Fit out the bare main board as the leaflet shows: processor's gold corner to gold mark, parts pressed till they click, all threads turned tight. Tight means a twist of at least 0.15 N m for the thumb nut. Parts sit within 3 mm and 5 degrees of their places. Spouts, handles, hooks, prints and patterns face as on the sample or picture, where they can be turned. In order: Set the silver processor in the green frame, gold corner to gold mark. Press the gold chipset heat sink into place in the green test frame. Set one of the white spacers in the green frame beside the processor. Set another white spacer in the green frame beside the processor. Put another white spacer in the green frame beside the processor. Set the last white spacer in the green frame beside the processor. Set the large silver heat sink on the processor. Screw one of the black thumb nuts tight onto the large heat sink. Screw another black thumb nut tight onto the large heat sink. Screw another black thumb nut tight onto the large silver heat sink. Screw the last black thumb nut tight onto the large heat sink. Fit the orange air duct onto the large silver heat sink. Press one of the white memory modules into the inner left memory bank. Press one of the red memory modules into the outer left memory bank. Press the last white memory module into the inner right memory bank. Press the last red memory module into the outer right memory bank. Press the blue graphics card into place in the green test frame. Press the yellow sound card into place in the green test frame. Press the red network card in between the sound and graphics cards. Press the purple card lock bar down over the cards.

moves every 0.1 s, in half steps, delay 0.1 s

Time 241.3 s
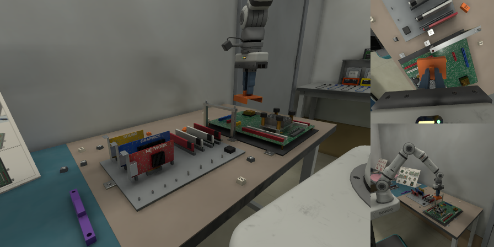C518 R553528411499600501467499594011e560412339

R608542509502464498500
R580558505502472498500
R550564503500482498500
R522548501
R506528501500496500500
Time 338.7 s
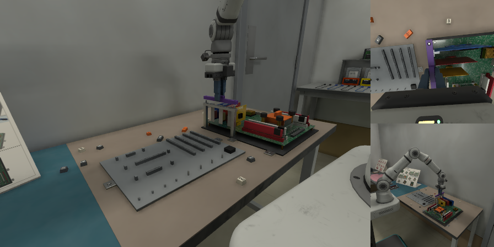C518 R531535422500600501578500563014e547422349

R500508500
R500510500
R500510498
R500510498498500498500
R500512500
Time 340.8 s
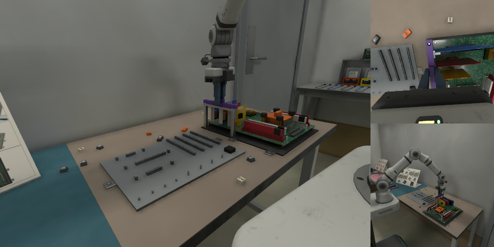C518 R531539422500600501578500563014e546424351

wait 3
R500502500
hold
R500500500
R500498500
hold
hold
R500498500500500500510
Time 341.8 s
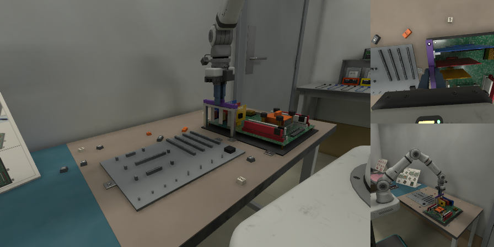C518 R531539422500600501578500563014e546423351

R500498500500500500507
hold
hold
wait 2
R500494500
R500484500500500500539
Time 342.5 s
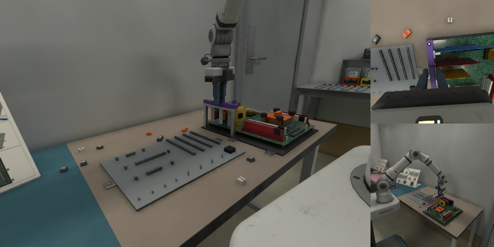C518 R531539422500600501578500563021e546423351

R502462500
R502442500
R500424500
R500418500
R500422500
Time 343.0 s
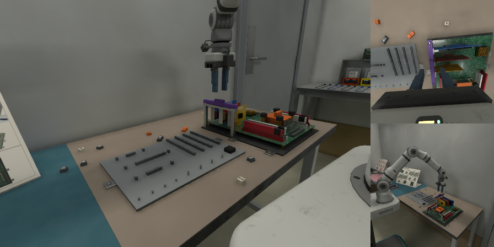C518 R531525422500600501578500563045e547418346

R500432500
R500454500
R500476500
R500492500
hold
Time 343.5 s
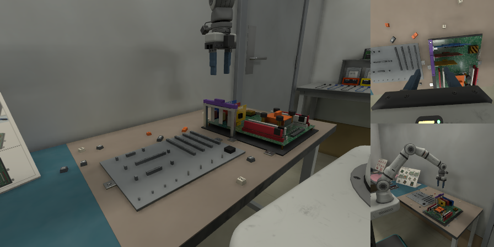C518 R531512422500600501578500563060e548413340

R500498500
hold
R500500500
hold
hold
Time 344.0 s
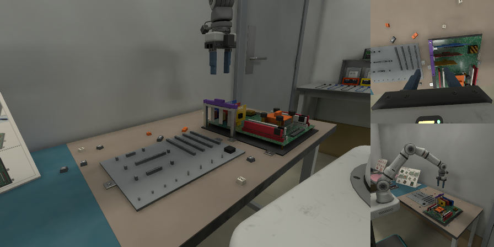C518 R531512422500600501578500563060e548413340

hold
hold
hold
hold
hold
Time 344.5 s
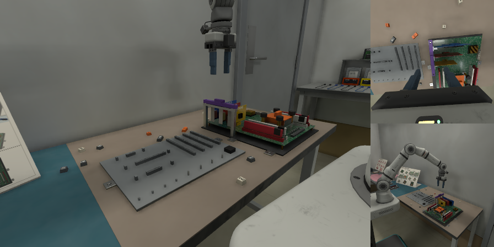C518 R531512422500600501578500563060e548413340

done
